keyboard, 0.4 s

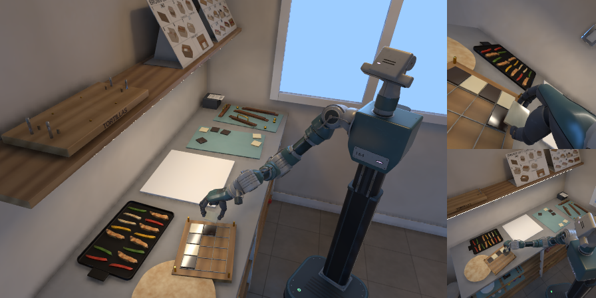R -14 923 953, -16 98 -6, -97 -15 20, 47, tips 15 16 125, 24 78 126, 6 78 125, -10 42 56, -22 42 51. Base. Camera 1009, 2 53 84, 100 -3 0

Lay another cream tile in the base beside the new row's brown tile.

> a11 f10 s61 q4 j1 x15
